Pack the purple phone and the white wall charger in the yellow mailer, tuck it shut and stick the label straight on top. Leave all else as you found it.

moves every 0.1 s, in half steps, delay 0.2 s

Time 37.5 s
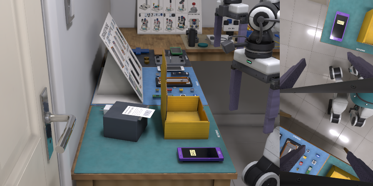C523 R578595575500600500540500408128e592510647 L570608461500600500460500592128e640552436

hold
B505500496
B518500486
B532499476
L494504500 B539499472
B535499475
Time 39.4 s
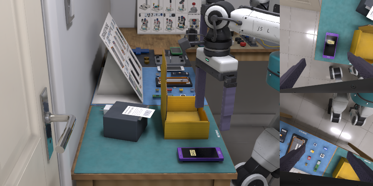C523 R563595578499600499528500404128e585511649 L546608465500600500468500595128e613552433

R472486531496516506500e527506529
R470484537494520506500e528514535
R468484542494522506500e530520542
R468484546492522506500e532528544
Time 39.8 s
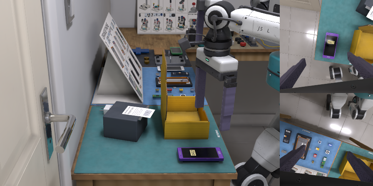C523 R557591585495600495517496401128e590513656 L546608465500600500468500595128e613552433

R468488550490524506500e534534548
R471492553488526503500e532542548
R474496551486526501500e530548546
R476502547486524499500e526556543
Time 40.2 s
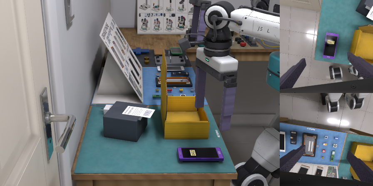C523 R550589596490599488498488401128e597522667 L546608465500600500468500595128e613552433

R480508543486522499500e520564541
R484514535484518497500e514570537
R485522525482516495500
R487528513484512491500
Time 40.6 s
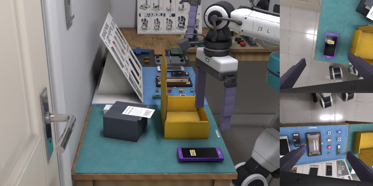C523 R546590605489597477482475405128e602537677 L546608465500600500468500595128e613552433

R488532499484508491500e483574511
R491534488486504491500e474584507
R491534476488500491500e462580498
R494534464490496492500e455574488
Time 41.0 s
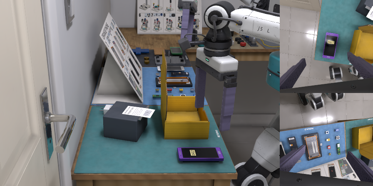C523 R543597605493593465474465410128e599554680 L546608465500600500468500595128e613552433

R494532452492490492500e447566477 Le502498500
R493528444496486494500e441552471
R493522438500484496500e432542459
R497518436504484498500e432532453
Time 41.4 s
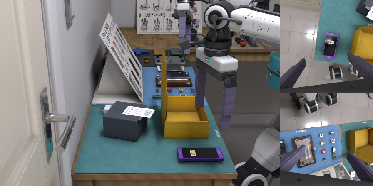C523 R542604596501591460478461411128e588569675 L546608465500600500468500595128e613552433

R499512438506482500500e436516453
R499508440510480502500e436502449
R497504444514480505500e437492443
R498502450516482507500e445484445
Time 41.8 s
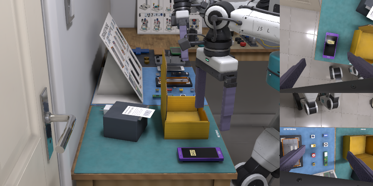C523 R541607582507593465490466406128e572573664 L546608465500600500468500595128e613552433

R496500458516484509500e454476452
R494498462517484511500e458470452
R494496468517486513500e462470450
R493494476517488513500e470468456
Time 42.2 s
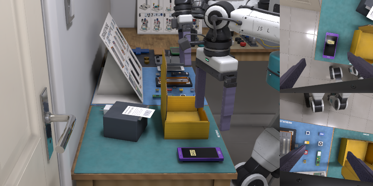C523 R540607572505598479505478402128e561568652 L546608465500600500468500595128e613552433

R493492482517490513500e476466461 Le500498500
R491492486515492513500e482464465
R493492488513494511500e485470469
R492492492512496509500e489476475
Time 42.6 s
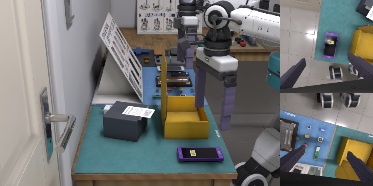C523 R538606567497600492514493401128e555560643 L546608465500600500468500595128e613552433

R494494494508496508500e493480480
R496496496506496506500
R496496498
R498500500502500500500
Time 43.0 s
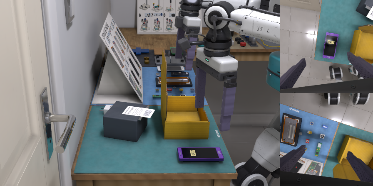C523 R537604566491600499517501402128e553556638 L546608465500600500468500595128e613552433

R500500500
hold
hold
L496516504500508504460
L492536508498518508460
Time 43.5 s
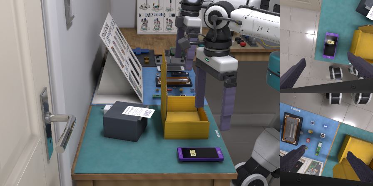C523 R537604566491600500517502402128e553556638 L546608465500600500468500595128e613552433

L483558513497530512460
L479570519497540516500
L485562515499532514476
L492542510500518510500
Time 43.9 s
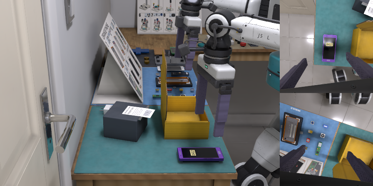C523 R537604566491600500518502402128e553556638 L543618467493600499485500599098e614558432

L496520504500508506500
L498506502
L500500500500500500500
L500500500
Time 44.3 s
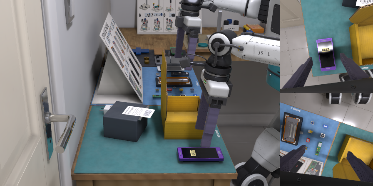C523 R537604566491600500517502402128e553556638 L541626469487599500499500600085e615561430

L500502500
L500510500
L500522500
L500536500
L500544500
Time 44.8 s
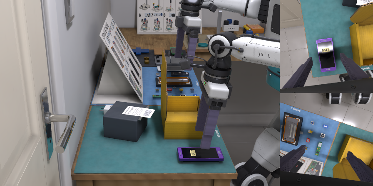C523 R537604566491600500517502402128e553556638 L541628469487599500498500600085e615562430

L500542500
L498534500
L500526500
L500518500e500502500
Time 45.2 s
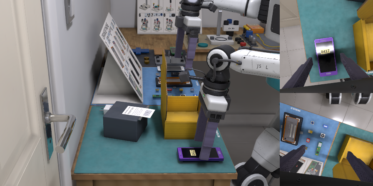C523 R537604566491600500517502402128e553556638 L541637469487599500498500600085e615566431

L500510500e500498500
hold
hold
hold
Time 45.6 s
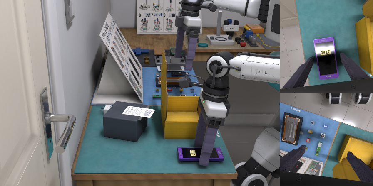C523 R537604566491600500518502402128e553556638 L541639469487599500498500600085e615567431

R500500500500500500460 L500500500500500500465
R500500500500500500460
R500500500500500500460
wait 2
R500500500500500500460
R500500500500500500476
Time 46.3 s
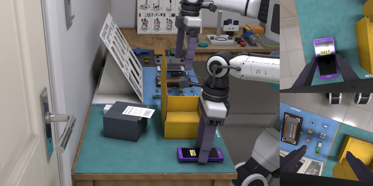C523 R537604566491600500518502402101e553556638 L541640469487599500498500600058e615567431

hold
hold
hold
R494494504500500502500 L500492500
R484486509500502502500 L500478500
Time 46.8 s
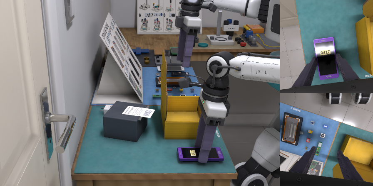C523 R537604566491600500518502402066e553556638 L541640469487599500498500600058e615567431

R469472517500504502500e508476510 L498458508500508500500
R451456524500508504500e511462513 L495438520500522500500
R431448519498510508500e506466500 L494432540500536500500
R414448502498512510500e495470476 L497440562500546500500
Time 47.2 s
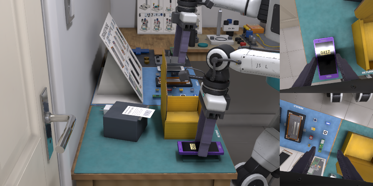C523 R530598569488599500514502401066e554551639 L541631471487599501506500600058e614563431

R405460477500514510500e488462451 L502456582500552500500
R406476451499514512500e483466431 L505472596500554500500
R413494432499514512500e480480415 L505484606500554500500
R420512420499514512500 L499494612500552500500
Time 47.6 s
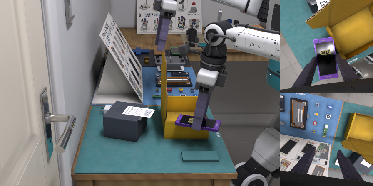C523 R510589565482598501504501400066e552544630 L541621488488599506543500590058e607559437

R424524416499512512500 L483502605500550500500
R428534416499510512500 L466506588502548500500e451498568
R430546422498510510500 L461508562502540500500e463504556
R429556428498510510500 L468512535500526502500e478508537
